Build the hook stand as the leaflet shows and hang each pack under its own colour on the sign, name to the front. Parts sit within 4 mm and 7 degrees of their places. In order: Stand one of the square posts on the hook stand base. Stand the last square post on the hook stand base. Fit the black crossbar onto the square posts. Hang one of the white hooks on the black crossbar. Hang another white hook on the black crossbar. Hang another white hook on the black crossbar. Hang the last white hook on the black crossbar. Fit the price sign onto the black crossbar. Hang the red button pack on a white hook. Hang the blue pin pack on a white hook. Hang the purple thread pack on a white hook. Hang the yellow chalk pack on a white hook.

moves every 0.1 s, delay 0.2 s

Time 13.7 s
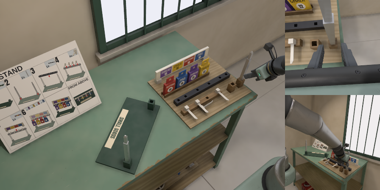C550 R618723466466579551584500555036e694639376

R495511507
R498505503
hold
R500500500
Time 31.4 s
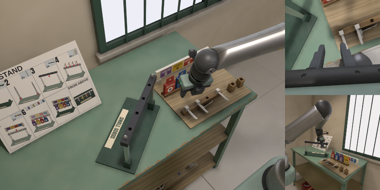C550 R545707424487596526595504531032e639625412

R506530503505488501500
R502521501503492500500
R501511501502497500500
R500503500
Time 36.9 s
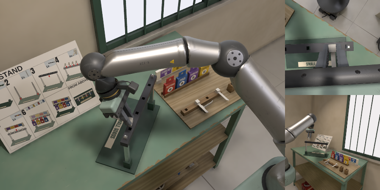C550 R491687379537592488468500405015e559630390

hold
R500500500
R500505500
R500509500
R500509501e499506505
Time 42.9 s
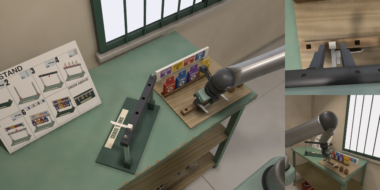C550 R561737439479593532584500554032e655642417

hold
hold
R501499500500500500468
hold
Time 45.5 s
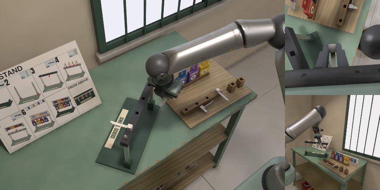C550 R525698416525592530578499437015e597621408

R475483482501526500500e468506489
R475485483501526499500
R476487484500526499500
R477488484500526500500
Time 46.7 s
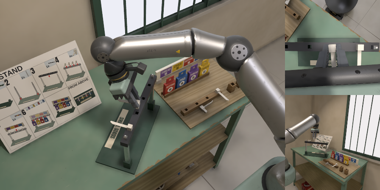C550 R496686396538592489472500404015e564631397

hold
hold
R500505500
R501510500
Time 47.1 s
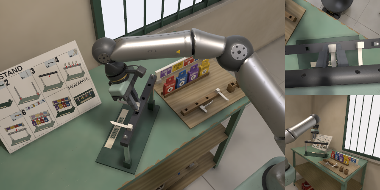C550 R496688396537592487467500406015e565631397

R501510500
R500507500
R499507500
R500507500
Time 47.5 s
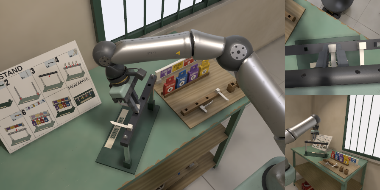C550 R496691396537592487467500406015e565632398

R500508500
R500509500
R500509500
R500507500
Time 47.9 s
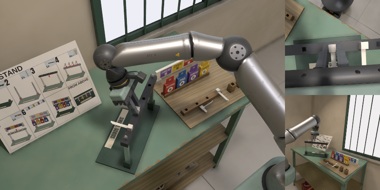C550 R496694396537592487467500406015e564633399

hold
hold
R500500500
hold
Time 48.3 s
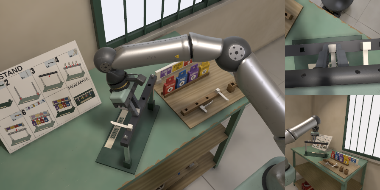C550 R496697396537592487467500406015e564634399

hold
hold
R500500500500500500513
hold
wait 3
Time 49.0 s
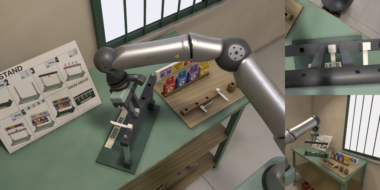C550 R496697396537592487467500406028e564634399

hold
R496490501
R493480503500499500500
R496478506500495500500
R505483512500490500500
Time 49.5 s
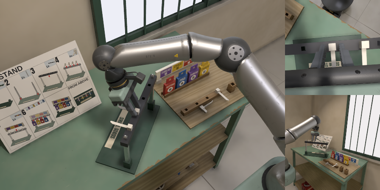C550 R495693396537592487467500405028e564634399

R519491518500482500500
R531500522500475500504
R538507524500472500500
R541512525500470500500
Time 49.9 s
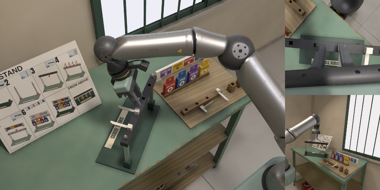C550 R500688403539592495488500401030e566631398

R541514525500470500500
R542515524500470500500e544488513
R542517524500470500500
R542518524500470500500
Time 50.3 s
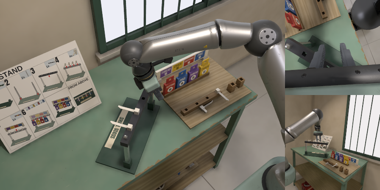C550 R518693414537592513534500406032e583623404

R541518523500470500500
R541518523500470500500e550496505
R541518523499470499500e552499505
R541518523499471499500e553501503
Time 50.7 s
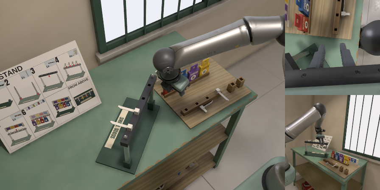C550 R537701424526592529573500432032e604619407

R541518522500471500500e556504500
R541519522500470501500e559508498
R540519521500470500500e560511496
R540518521500470500500e560516493
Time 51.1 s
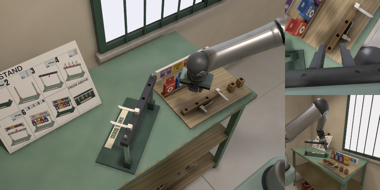C550 R555710434511592537596500472032e629619409

R540518521500470500500e561520490
R541519521500471500500e559524487
R539518519500471500500e555526485
R537516518500473500500e549527484
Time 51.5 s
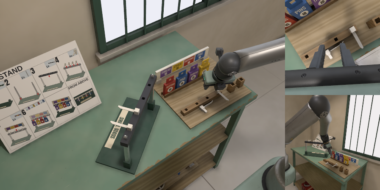C550 R573718444493592538598500518032e656626406

R528513514500480500500e535522487
R518509509500487500500
R508504504501493500500
hold
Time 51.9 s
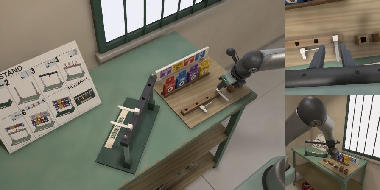C550 R588725451480592533586500551032e677638399

R500500500500500499500
hold
R499501500
R497511503
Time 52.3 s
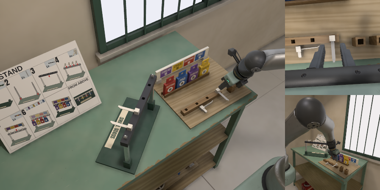C550 R589725452479592533584500555032e679639398

R495521507499500500500
R494525509e494517517
R494524508e495518516
R496519506
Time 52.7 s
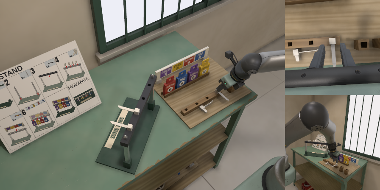C550 R587731454479592532584500555032e677641401

R497512505
R498506502
hold
hold
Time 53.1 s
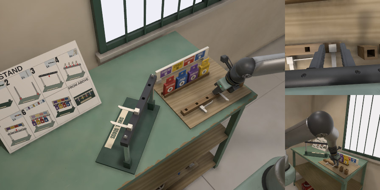C550 R586738456479592532584500555032e675647407

R500500500500500500468
hold
hold
hold
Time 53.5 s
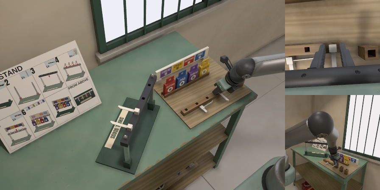C550 R586739456479592532584500555016e675648407

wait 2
R500489500
R498477499500501500500
R490472495500508500500e490481497
R480471491500515500500e479478503
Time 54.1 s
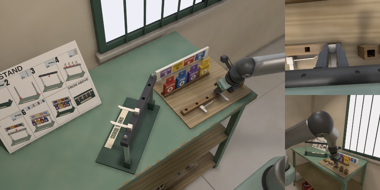C550 R586737456479592532584500555015e675646406

R472471487500521499500e467474507
R468473485500525499500
R466476485500527500500
R466477484500527500500
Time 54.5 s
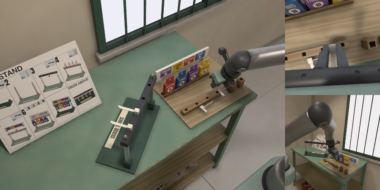C550 R578724452487592536593500536015e666636407

R467478483500526500500e452481506
R466478483500526500500e452485505
R466478484500527500500e451487503
R466478483500527500500e451490501
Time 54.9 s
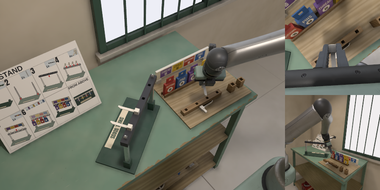C550 R563714445502592538600499495015e644625410

R466478483500526500500
R466478483500526500500
R466479482500526500500
R466479482501526500500
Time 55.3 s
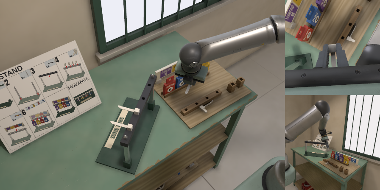C550 R547704437518592534589500455015e623621410

R467480482501526500500
R467481482500526500500e459507496
R467482482500526500500e460510497
R467483483500527500500
